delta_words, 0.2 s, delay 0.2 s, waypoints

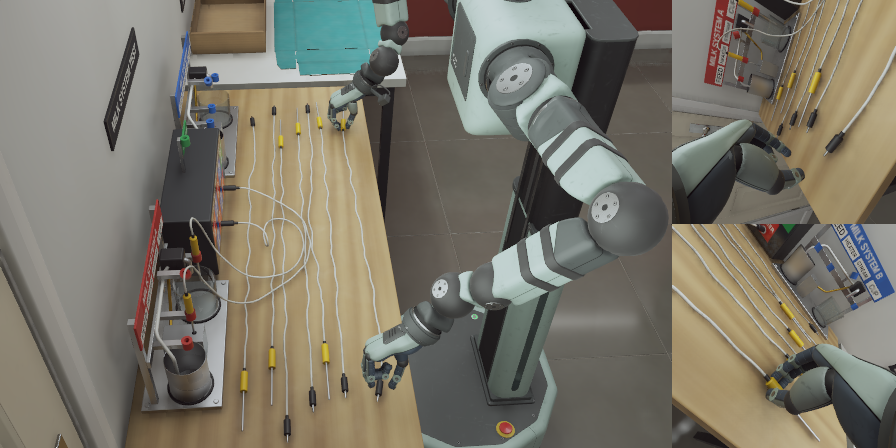R 26 1027 1472, 0 100 2, -100 0 -2, 8, tips 13 28 104, 20 49 105, 5 48 106, -8 36 47. L 84 970 663, -3 94 -33, 100 1 -5, 11, tips 13 -23 105, 12 -56 105, 5 -36 62, -9 -33 55. Base. Camera 1039, 1 68 73, 100 -1 0

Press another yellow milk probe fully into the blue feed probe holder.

R right 0 tipaway 0 close 8t501518494i500493498m500492496r500499501 L down 45 away 30 cw 5 open 1t500501500i500500501m500500500r500500500 B501499500
